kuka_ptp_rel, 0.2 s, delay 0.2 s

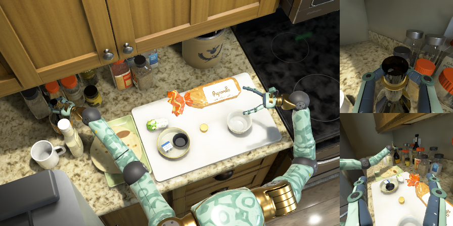R joints 29 43 20 113 114 -77 61, 375 -214 266, 41 91 -7, 91 -41 -4, 83, tips 0 -50 96, 0 49 97. L joints 69 6 23 46 -63 -35 130, 646 409 192, 70 70 -13, 71 -71 -1, 0, tips 0 7 94, 0 -4 93. Torso joints 397. Camera -185 226 1477, 44 -14 -89, -34 -94 -2

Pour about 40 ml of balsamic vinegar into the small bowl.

L: PTP_REL {A1 0.02, A2 0.02, A3 -0.01, A4 -0.05, A5 0.01, A6 0.02, A7 0.02}
L: GRIP(41.5)
L: SET_thumb({thumb_x 0.0, thumb_y 2.2, thumb_z 0.6})
L: SET_index({index_x 0.0, index_y -8.3, index_z 0.4})
